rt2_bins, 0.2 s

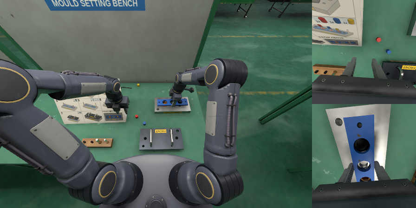R 545 -121 58, 0 15 -99, -100 -2 0, 54. L 402 199 151, 0 0 -100, 0 -100 0, 41. Base. Head 0 54. Camera 47 0 731, 58 0 -82, 0 -100 0

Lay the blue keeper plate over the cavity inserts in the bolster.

0 128 129 124 128 128 128 153 128 128 128 128 128 128 159 128 128 128 128 128
